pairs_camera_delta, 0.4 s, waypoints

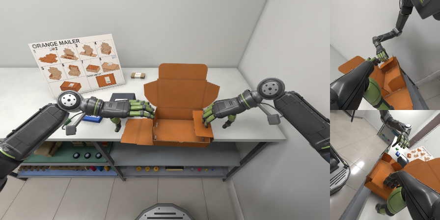R 209 63 550, -6 64 76, -100 -8 -2, 60, tips 15 9 124, 21 84 125, 4 84 125, -13 85 122, -27 87 109. L -112 58 514, 47 57 67, -88 36 32, 96, tips 15 37 107, 21 -130 107, 4 -130 108, -12 -131 104, -31 -125 83. Base. Head 0 47. Camera 1337, 0 -68 -73

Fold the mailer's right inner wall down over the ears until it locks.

R: position x=+1 y=+17 z=+16 rotation rx=-0.4 ry=+0.3 rz=-0.2 grip=-1 thumb thumb_x=+0 thumb_y=+0 thumb_z=+0 index index_x=+0 index_y=+0 index_z=+0 middle middle_x=+0 middle_y=+0 middle_z=+0 ring ring_x=+0 ring_y=+0 ring_z=+0 little little_x=+0 little_y=+0 little_z=+0 | L: position x=-77 y=+37 z=+21 rotation rx=-0.2 ry=+3.2 rz=-3.1 thumb thumb_x=+0 thumb_y=+0 thumb_z=+0 index index_x=+0 index_y=+0 index_z=+0 middle middle_x=+0 middle_y=+0 middle_z=+0 ring ring_x=+0 ring_y=+1 ring_z=+1 little little_x=+1 little_y=+0 little_z=+1 | base forward=+0 left=+0 turn_left=+0.0
